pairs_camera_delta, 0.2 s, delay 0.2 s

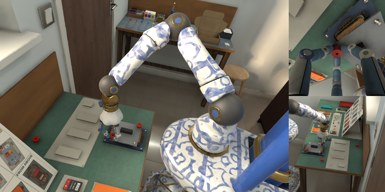R -138 170 818, -5 83 56, 99 -3 14, 21, tips 0 -18 146, 16 9 146, -16 9 146. Base. Camera 737, 13 -74 -66

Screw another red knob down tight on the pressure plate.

position x=+1 y=+1 z=+0 rotation rx=+5.0 ry=+1.6 rz=+4.9 grip=-16 thumb thumb_x=+0 thumb_y=+12 thumb_z=-6 index index_x=-13 index_y=-7 index_z=-6 middle middle_x=+14 middle_y=-9 middle_z=-8 | base forward=+0 left=+0 turn_left=+0.0
